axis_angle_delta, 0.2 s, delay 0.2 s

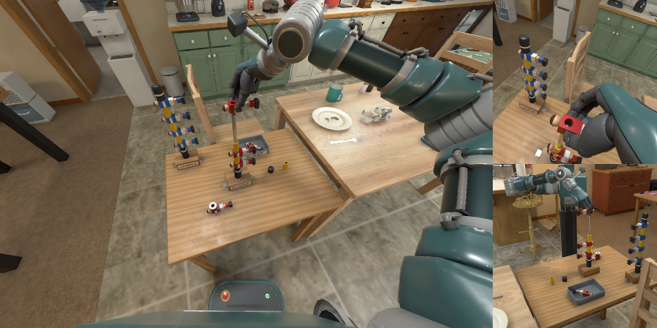R 551 31 399, -14 37 -92, 95 32 -1, 18, tips 14 30 124, 23 63 125, 6 63 126, -10 43 56, -22 42 51. Base. Head 0 51. Camera 130 -3 654, 62 1 -78, 1 -100 0

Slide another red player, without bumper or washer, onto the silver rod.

position: 0.0 0.0 -0.7; gripper: 0.3; thumb: 0.1 1.3 -0.4; index: -0.1 -0.5 -0.2; middle: 0.0 -0.8 -0.3; ring: 0.0 0.0 0.0; little: 0.0 0.0 0.0
base: 0.0 0.0 0.0
